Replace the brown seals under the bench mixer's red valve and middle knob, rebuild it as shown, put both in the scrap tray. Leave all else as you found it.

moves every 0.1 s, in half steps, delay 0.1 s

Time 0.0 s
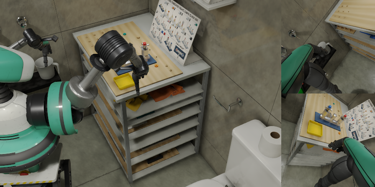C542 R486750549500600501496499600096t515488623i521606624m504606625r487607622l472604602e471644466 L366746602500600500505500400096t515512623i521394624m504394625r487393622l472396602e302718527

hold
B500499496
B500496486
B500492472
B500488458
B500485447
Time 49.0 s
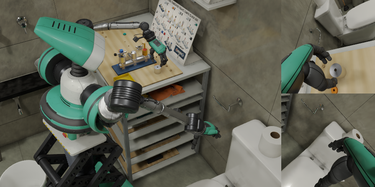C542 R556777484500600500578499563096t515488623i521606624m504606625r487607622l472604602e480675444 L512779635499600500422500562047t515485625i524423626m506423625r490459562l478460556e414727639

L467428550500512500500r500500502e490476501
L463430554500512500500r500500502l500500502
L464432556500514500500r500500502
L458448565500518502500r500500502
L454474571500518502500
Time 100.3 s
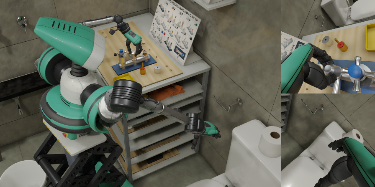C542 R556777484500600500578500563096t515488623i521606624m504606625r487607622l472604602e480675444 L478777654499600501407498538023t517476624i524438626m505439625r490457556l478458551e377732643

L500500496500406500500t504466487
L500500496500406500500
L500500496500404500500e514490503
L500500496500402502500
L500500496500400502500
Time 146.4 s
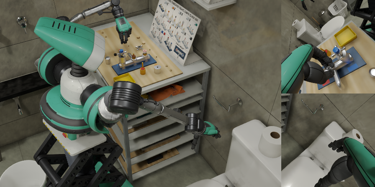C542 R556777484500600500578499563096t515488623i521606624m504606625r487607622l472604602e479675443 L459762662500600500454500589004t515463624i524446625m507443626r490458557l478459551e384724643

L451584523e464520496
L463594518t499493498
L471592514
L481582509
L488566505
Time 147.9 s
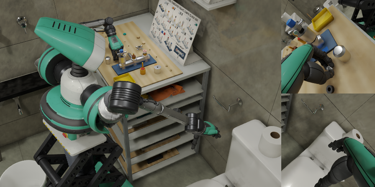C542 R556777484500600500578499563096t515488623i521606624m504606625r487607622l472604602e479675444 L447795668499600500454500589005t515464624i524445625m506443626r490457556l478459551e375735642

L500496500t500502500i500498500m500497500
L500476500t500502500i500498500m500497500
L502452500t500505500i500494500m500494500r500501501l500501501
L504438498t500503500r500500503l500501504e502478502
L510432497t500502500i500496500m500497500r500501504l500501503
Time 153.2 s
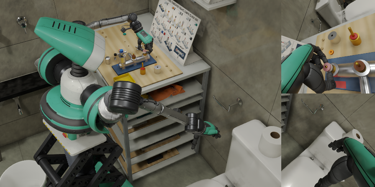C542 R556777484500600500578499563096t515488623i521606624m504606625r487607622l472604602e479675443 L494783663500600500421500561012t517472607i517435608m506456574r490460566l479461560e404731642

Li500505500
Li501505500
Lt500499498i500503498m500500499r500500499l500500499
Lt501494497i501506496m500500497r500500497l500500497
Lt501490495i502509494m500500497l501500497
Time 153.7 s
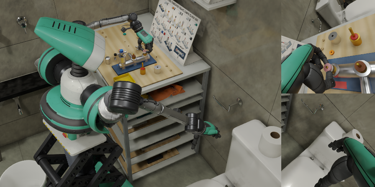C542 R556777484500600500578499563096t515488623i521606624m504606625r487607622l472604602e479675443 L494783663500600500421500561008t517471606i518439608m506456573r490460566l478461559e404731642

Lt501491496m500500497r500500497
Lt501489496i502512495m500500497r500500497l501499498
L500494498m500500497r500500497l501499498
L500488498i502512494m500500497r500500497l500500498
L500474500m500500497r500500497l500500498
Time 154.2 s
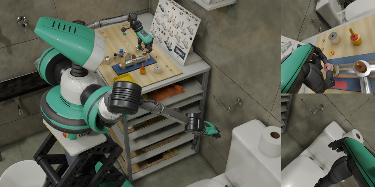C542 R556777484500600500578499563096t515488623i521606624m504606625r487607622l472604602e479675444 L494782662499600500421500561007t517469607i518439609m506456568r490460561l479460555e404731642

L496464502
L483464515t501489494m500500497r500499498l500499498e492480501
L468474532
L455496549
L446520560m500499498r499499499l500499499
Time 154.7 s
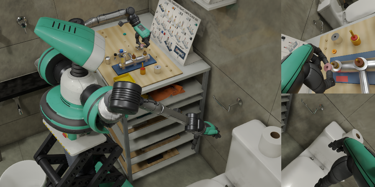C542 R556777484500600500578499563096t515488623i521606624m504606625r487607622l472604602e479675443 L490774667500600500421500561007t518469607i518439609m506456564r491459558l479459552e402727642

L444540560
L449552551
L455560547r500499499
L461562543
L472558530e506518498
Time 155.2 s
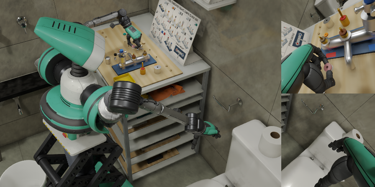C542 R556777484500600500578499563096t515488623i521606624m504606625r487607622l472604602e479675443 L476788682500600499421500561008t518469607i518439609m506455562r490458556l478458551e400733643

L483550515
L494540506
L500532502
L500520500
hold
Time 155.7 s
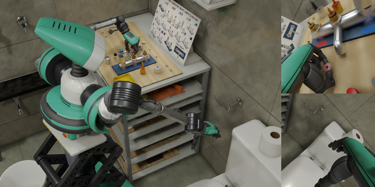C542 R556777484500600500578499563096t515488623i521606624m504606625r487607622l472604602e479675444 L473799685500600500421500561007t518469607i518439609m506455562r490458556l478458551e402738642

hold
L500500500
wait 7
Lt501493497i502509496r500499500
Lt500498499i500503499r500499500
L498502500t500501500i500499500r500501500
L498498500t500502500i500498500r500501500
L500482500t500503500i500498500
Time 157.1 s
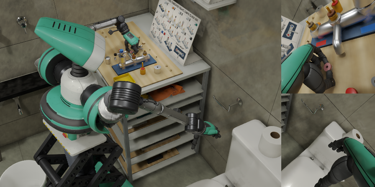C542 R556777484500600500578499563096t515488623i521606624m504606625r487607622l472604602e479675444 L472800685500600500421500561009t518470607i518437609m506455562r490458556l478458551e402739642

L502460498t500503500i500498500
L511440487t499506500i499494499m500501502r500500502l500501501
L521428477t499504500m500501506r500500504
L536424462m500500507r500501503l501502505
L547428451m500500506r500501506l500500504e502466500
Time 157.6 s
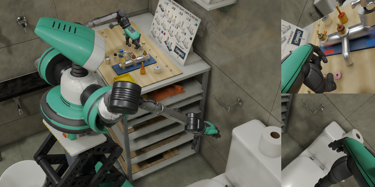C542 R556777484500600500578499563096t515488623i521606624m504606625r487607622l472604602e479675444 L476786682500600500421500561018t517476607i517431608m506456567r490459559l478459552e400734643

L558444438m500500506l500501503e512470499
L566464432r500500504l500500502e516480495
L562494434
L553520445r500500502l500500502
L530534468
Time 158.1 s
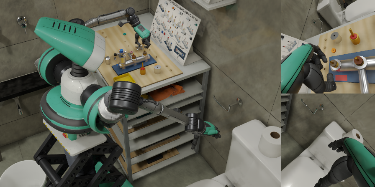C542 R556777484500600500578499563096t515488623i521606624m504606625r487607622l472604602e479675444 L492777665499600500421499561018t517476607i517430608m506456574r490460565l478460557e403728642

L509536489
L498532500l501500501
L498524502m500500501
L498514500
hold
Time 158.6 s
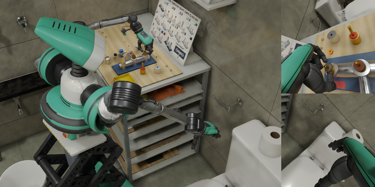C542 R556777484500600500578499563096t515488623i521606624m504606625r487607622l472604602e479675444 L494785663499600500421500561018t517476607i517430608m506456574r490460566l479460559e404732642

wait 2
Lt501495500i501505500
L500500502
Li501505500
Lt500498500i500505500
Li500505500
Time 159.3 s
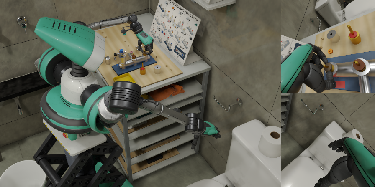C542 R556777484500600500578499563096t515488623i521606624m504606625r487607622l472604602e479675444 L494785663500600500421500561011t518472607i518435608m506456575r490460566l479460559e404732642

Lt500498500i500501500
L500498500t500499499i500501499
Li501503498m500500499r500500499
L500500500t500497498i501506497m500500497r500500497l500500498
Lt500496498
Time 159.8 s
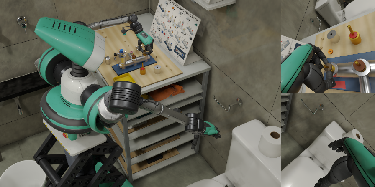C542 R556777484500600500578499563096t515488623i521606624m504606625r487607622l472604602e479675444 L494785663500600500421500561009t517471606i518438608m506456574r490460566l479460559e404732642

Lt500495498i501507498m500500497r500500497l501500497
Lm500500497r500500497
Lm500500497r500500497l501500498
Lm500500497r500500497l500500498
hold
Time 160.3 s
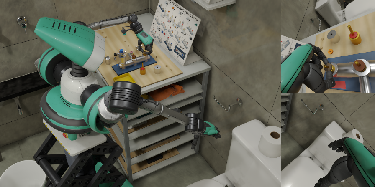C542 R556777484500600500578499563096t515488623i521606624m504606625r487607622l472604602e479675444 L494785663500600500421500561008t517470607i518438608m507456569r490460561l479460556e404732642

Lm500500497r500500497l500500498
hold
Lm500500497r499499498l500499498
hold
hold
Lm500499498r500499499l500499499
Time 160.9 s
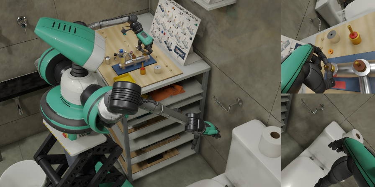C542 R556777484500600500578499563096t515488623i521606624m504606625r487607622l472604602e479675444 L494785663500600500421500561008t517470607i518438608m507456564r490459557l479459552e404732642

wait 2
Lr500498499
L500498500
L500490500
L500474500
L500456500
L489456509500496500500e490476501
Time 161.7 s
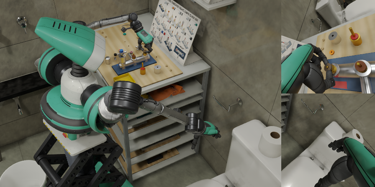C542 R556777484500600500578500563096t515488623i521606624m504606625r487607622l472604602e479675444 L494781663500600500421500561008t517469606i518439608m507455562r490457556l478458551e404731642

L472464528500492500500
L453482549500488500500
L438506564500484500500
L432526570500482500500
L432534568500480500500
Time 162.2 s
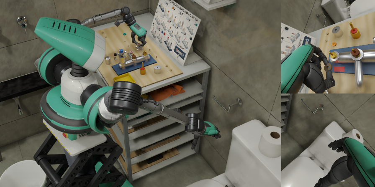C542 R556777484500600500578499563096t515488623i521606624m504606625r487607622l472604602e479675444 L483777674500600500415500553008t517469606i518439608m507455562r490457556l478458551e397729643

L434538566500480500500e468508504
L434538568500482500500
L434538568500482500500
L434540568500482502500
L446542558502486502500
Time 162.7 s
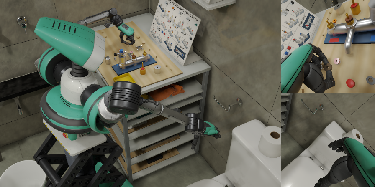C542 R556777484500600500578499563096t515488623i521606624m504606625r487607622l472604602e479675444 L465787693500600499407500536008t517469606i518439608m507455562r490457556l478458551e389733644

L462546538502490500500
L481544519
L492538506
L498528500
hold
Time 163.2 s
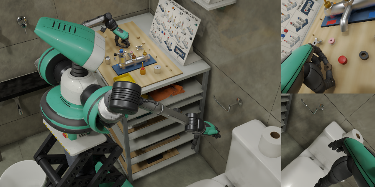C542 R556777484500600500578499563096t515488623i521606624m504606625r487607622l472604602e479675444 L458799700500600500405500531008t517469606i518439608m507455562r490457556l478458551e390738643

hold
hold
L500500500500498500500t501498499i501503498
Lt500501500i500501500
Li500499500
L502496500t499502500i499498500
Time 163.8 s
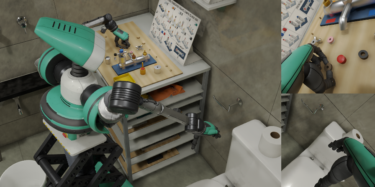C542 R556777484500600500578499563096t515488623i521606624m504606625r487607622l472604602e479675444 L457800700500600500405500530008t518470606i518438608m507455562r490457556l478458551e390739643

L502482500t500502500i500497500
L500466500t500503500i500497500
L498458506500490500500t499506500i499493500m500501504r500502504l500502502e486476501
L499458514500480500500t499504500m500502507r500501504l501503503
L499470520500472500500m500501509r500502507l501502505
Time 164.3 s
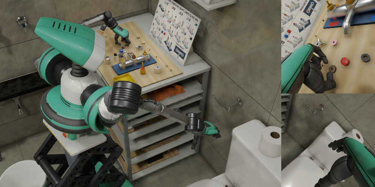C542 R556777484500600500578499563096t515488623i521606624m504606625r487607622l472604602e479675444 L458794701500600500404500527015t517475606i517433608m507455563r490458557l478459552e388736644

L499484522500466500500i500499499
L500494524500464500500m500499504r500500503l500501503
L498494524500464500500r500500502l500500502
L500492524500464500500m500500502r500500502l500500502
L500492524502464500500
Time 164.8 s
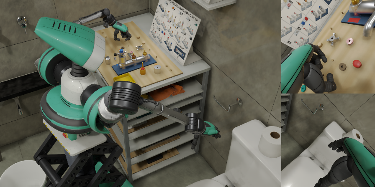C542 R556777484500600500578499563096t515488623i521606624m504606625r487607622l472604602e479675444 L457789707499600500400499496019t517477606i517430607m507456573r490459564l479462557e384733644

L500492524502464500500r500500501l500500501
L500492524500464500500
L500492524500464500500l500499501e496486498
L500492524502464500500e496484498
L500492524502464500500e498488498
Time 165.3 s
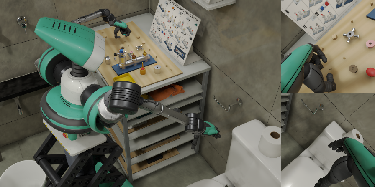C542 R556777484500600500578499563096t515488623i521606624m504606625r487607622l472604602e479675444 L457787714499600499407499463019t516477606i517430607m507456574r490459566l478461559e382731643

L500492524500464500500e502492498
L500492524500464500500e506486498
L500492524502464500500
L500490526502464500500
L498494524500464500500
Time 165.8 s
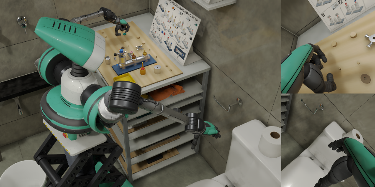C542 R556777484500600500578499563096t515488623i521606624m504606625r487607622l472604602e479675444 L457785720500600500425500434019t516477606i517430607m507456574r490459566l478461560e383727643

L500492524500464500500
L502492524500464500500
L500492524502464500500
L500492524502464500500
L500492524500464500500
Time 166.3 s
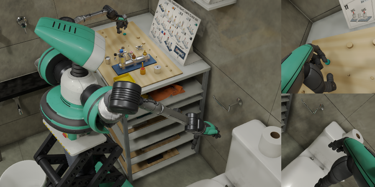C542 R556777484500600500578499563096t515488623i521606624m504606625r487607622l472604602e479675444 L457783727500600500452500412019t516477606i517430607m507456574r490459566l478461560e389725643

L499494522500466502500
L499494518502472502500
L501496512502480500500
L500498506500490500500
hold
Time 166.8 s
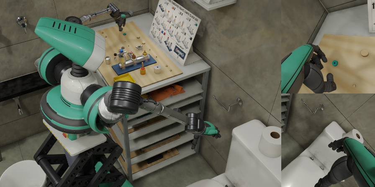C542 R556777484500600500578499563096t515488623i521606624m504606625r487607622l472604602e479675444 L457782733500600500478500402019t516477606i517430607m507456574r490459566l478461560e398725643

hold
hold
R500502500 L498498500
R500506500
R500512500e500514502 L500496500e498500502
R500518500e496524502 Le494506504
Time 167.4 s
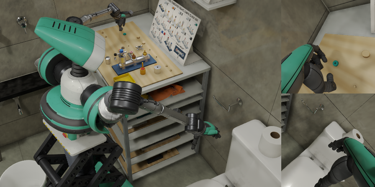C542 R556778484500600500578499563096t515488623i521606624m504606625r487607622l472604602e480676443 L457782733500600500480500402019t516477606i517430607m507456574r490459566l478461560e398725643

R500524502e496532500 Le490514507
R502526502e496534496 L500494502e488514507
R500532500e496542496 Le488518507
R500536498e492548495 Le489524509
R500538498e490554493 Le489528509
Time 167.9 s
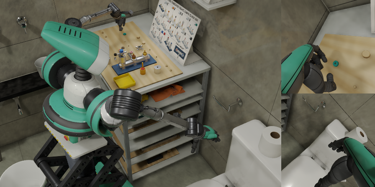C542 R556786484500600500578500563096t515488623i521606624m504606625r487607622l472604602e479684443 L457782733500600500480500402019t516477606i517430607m507456574r490459566l478461560e396729644

R500538500498500502500e489558491 L500496500e489528509
R500540500e489562489 Le491530509
R500540500500500500500e487564487 L498496500e493534508
R500540500e485566487 Le495534508
R500538500e483570487 Le497534508
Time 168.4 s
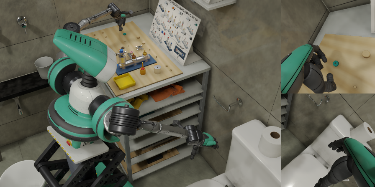C542 R556797484500600500578501563096t515488623i521606624m504606625r487607622l472604602e476701440 L457781733500600500480500402019t516477606i517430607m507456574r490459566l478461560e394737647

R500538500e481574485 Le499536508
R500532500e481572485 L500500500e501534508
R500528498e483566487 Le500530506
R500524498e485558487 Le502526506
R500520500e489550489 L500500498e502522504
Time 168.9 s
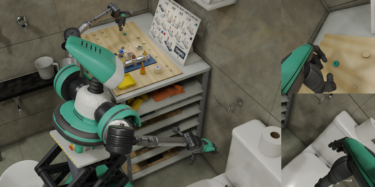C542 R557807484500600500578500563096t515488623i521606624m504606625r487607622l472604602e471720437 L457782733500600500480500402019t516477606i517430607m507456574r490459566l478461560e393746648

R500514500e491538491 L500502498e502516504
R498508500500500500500e492526493 L500504500e502510502
Le502504502
hold
hold
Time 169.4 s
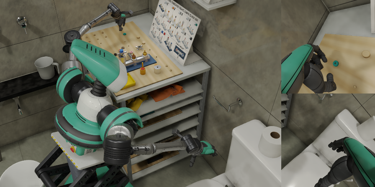C542 R556810484500600500578500563096t515488623i521606624m504606625r487607622l472604602e469729434 L457782733500600500479500402019t516477606i517430607m507456574r490459566l478461560e393750649

R500502498500500500500
hold
R500500500 L500502502
L499512512
L500526526
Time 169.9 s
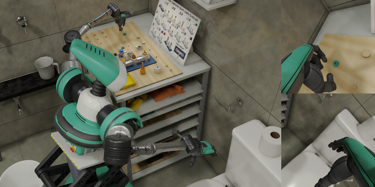C542 R556810484500600500578500563096t515488623i521606624m504606625r487607622l472604602e469729434 L457782733500600500479500402019t516477606i517430607m507456574r490459566l478461560e393750649

L500536536
L499540542
L498534536
L500524524
L499512512
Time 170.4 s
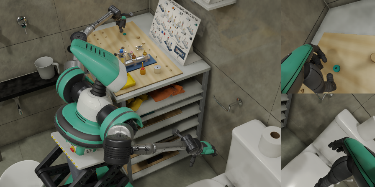C542 R556810484500600500578500563096t515488623i521606624m504606625r487607622l472604602e469729434 L457791742500600499479499402019t516477606i517430607m507456574r490459566l478461560e401754651

hold
hold
hold
L506522494
L509542489
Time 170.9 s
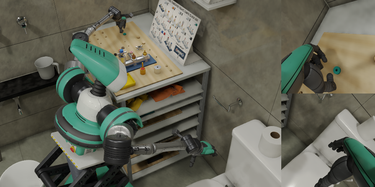C542 R556810484500600500578500563096t515488623i521606624m504606625r487607622l472604602e469729434 L457793743500600500479500402019t516477606i517430607m507456574r490459566l478461560e403755651

L505542492
L502528496
L500514498
hold
Li500501501
